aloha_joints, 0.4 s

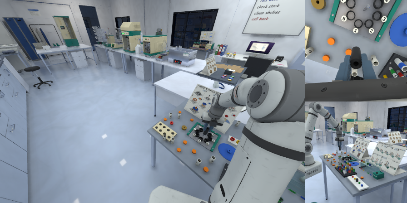R joints 6 17 114 0 49 -6, 515 -50 200, -1 0 -100, -1 -100 0, 20. Torso joints 480. Base. Camera 8 174 746, 77 22 -60, 28 -96 0
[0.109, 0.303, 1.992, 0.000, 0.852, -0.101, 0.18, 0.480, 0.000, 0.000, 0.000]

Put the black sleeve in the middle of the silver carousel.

[0.145, 0.444, 1.759, 0.000, 0.945, -0.154, 0.13, 0.480, -0.001, 0.000, 0.000]
